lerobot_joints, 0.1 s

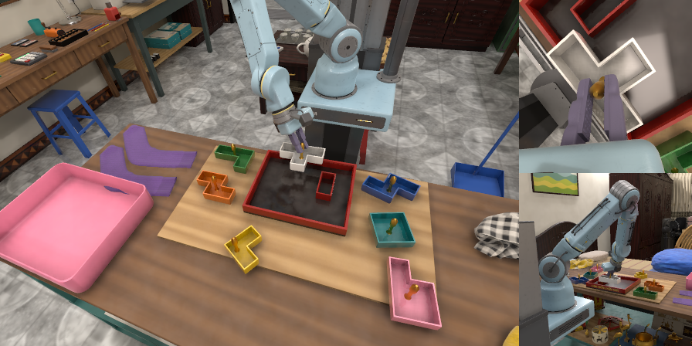R joints 56 43 51 131 -4 15 94, 466 -20 107, 22 49 -84, 91 -40 1, 13. Torso joints 510. Base. Camera 1033 124 625, -62 -30 -72, -36 93 -8
{"j1.pos": 56.3, "j2.pos": 43.4, "j3.pos": 50.6, "j4.pos": 130.6, "j5.pos": -3.8, "j6.pos": 15.3, "j7.pos": 93.7, "grip.pos": 18, "t1.pos": 510.0, "forward.pos": 0.0, "left.pos": 0.0, "turn_left.pos": 0.0}

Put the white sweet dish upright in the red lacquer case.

{"j1.pos": 56.0, "j2.pos": 43.7, "j3.pos": 50.2, "j4.pos": 130.6, "j5.pos": -3.8, "j6.pos": 14.9, "j7.pos": 93.6, "grip.pos": 10, "t1.pos": 510.1, "forward.pos": 0.1, "left.pos": 0.2, "turn_left.pos": 0.0}
